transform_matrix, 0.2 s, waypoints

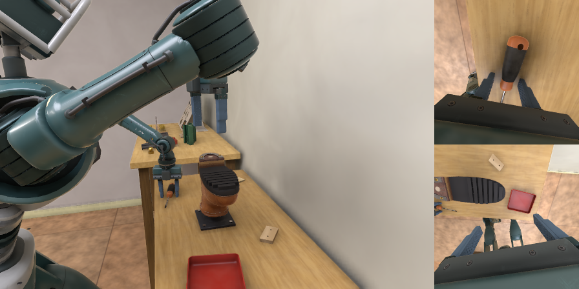R 395 -129 363, 0 0 -100, 0 -100 0, 110. L 439 328 12, 0 1 -100, 87 -49 0, 51. Base. Camera 93 -715 469, 47 85 -23, 87 -49 -3
right matrix: 1.000 0.000 0.001 0.395 0.000 -1.000 0.001 -0.129 0.001 -0.001 -1.000 0.363; gripper: 0.110
left matrix: 0.485 0.874 0.003 0.439 0.874 -0.485 0.006 0.328 0.007 0.000 -1.000 0.012; gripper: 0.051
base: 0.000 0.000 0.000

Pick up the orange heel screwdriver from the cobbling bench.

right matrix: 1.000 0.000 -0.001 0.396 0.000 -1.000 0.001 -0.129 -0.001 -0.001 -1.000 0.363
left matrix: 0.485 0.875 0.003 0.439 0.875 -0.485 0.006 0.328 0.007 -0.001 -1.000 0.008; gripper: 0.010
